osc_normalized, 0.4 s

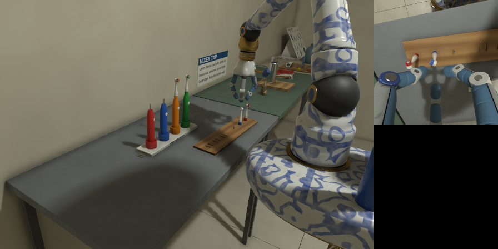R 382 -280 927, 0 0 -100, 68 74 1, 30, tips 0 -23 146, 20 11 146, -20 11 147. Base. Camera 40 739 1274, 46 -79 -41, -86 -51 4

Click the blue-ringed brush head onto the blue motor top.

[-0.017, -0.020, -0.065, -0.005, 0.005, 0.060, 0.59, 0.000, 0.000, 0.000, 0.000, 0.000, 0.000, 0.000, 0.000, 0.000, 0.000, 0.000, 0.000]
